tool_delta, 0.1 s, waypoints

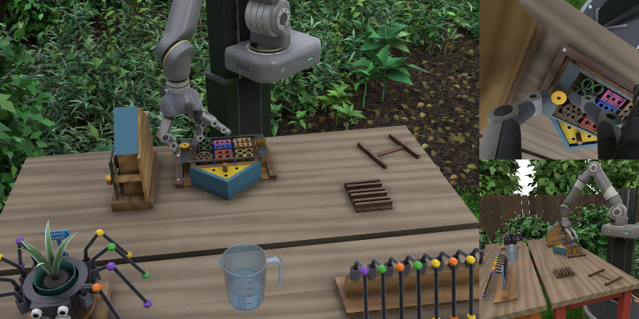R -185 757 1218, -1 100 0, 86 1 52, 34, tips 0 -30 176, 30 124 157, 0 27 178, -30 125 156. Base. Camera 863, -2 56 83, 100 4 0

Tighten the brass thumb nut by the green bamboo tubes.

R501500500500500500499t500500500i500499500m500500500r500499500 B500500499
